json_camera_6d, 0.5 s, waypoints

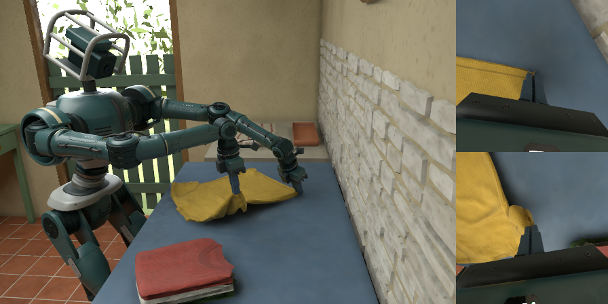R 25 121 1245, 17 92 36, 39 27 -88, 2. L 274 150 1489, 38 78 50, 56 24 -79, 3. Base. Camera 1449, -4 -95 -32
{"right": {"position": [0.025, 0.121, 1.245], "rotation": [0.904, -0.289, 0.313, 0.392, 0.275, -0.878], "gripper": 0.002}, "left": {"position": [0.274, 0.150, 1.489], "rotation": [0.741, -0.578, 0.341, 0.556, 0.244, -0.795], "gripper": 0.003}, "base": [0.000, 0.000, 0.000]}

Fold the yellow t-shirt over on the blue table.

{"right": {"position": [0.023, 0.113, 1.250], "rotation": [0.865, -0.312, 0.393, 0.475, 0.256, -0.842], "gripper": 0.004}, "left": {"position": [0.271, 0.137, 1.491], "rotation": [0.737, -0.574, 0.358, 0.572, 0.247, -0.782], "gripper": 0.004}, "base": [0.000, 0.000, 0.000]}
